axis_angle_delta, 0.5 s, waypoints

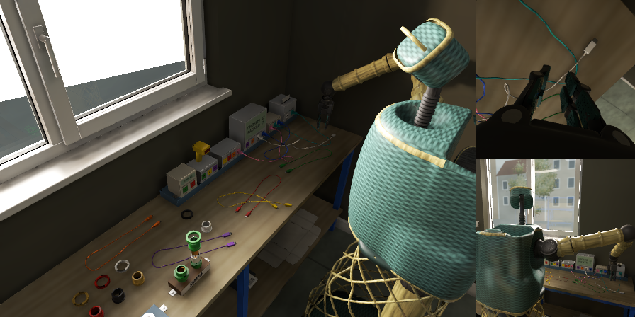R 642 -613 116, 1 -2 -100, -94 -33 0, 30. Camera -108 1064 1162, 51 -62 -59, -77 -64 1

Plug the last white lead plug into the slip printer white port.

position: -4.5 -8.2 -4.2; rotation: 0.10 0.05 -0.99 17.2
